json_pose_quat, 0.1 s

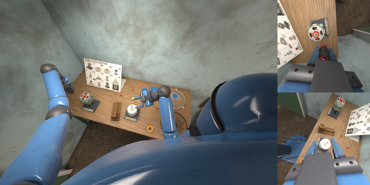R 391 -120 1126, 29 63 -72, 95 -9 30, 50. L 688 322 1098, 0 0 -100, -54 84 0, 31. Base. Camera 94 -25 1752, 50 -19 -84, -35 -94 0
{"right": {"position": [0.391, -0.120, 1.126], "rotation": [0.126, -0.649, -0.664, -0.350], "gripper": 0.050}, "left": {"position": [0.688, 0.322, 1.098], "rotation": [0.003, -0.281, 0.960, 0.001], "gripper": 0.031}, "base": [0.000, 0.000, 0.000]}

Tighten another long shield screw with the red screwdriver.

{"right": {"position": [0.392, -0.119, 1.126]}, "left": {"position": [0.688, 0.323, 1.096], "rotation": [0.000, -0.290, 0.957, -0.002], "gripper": 0.000}}
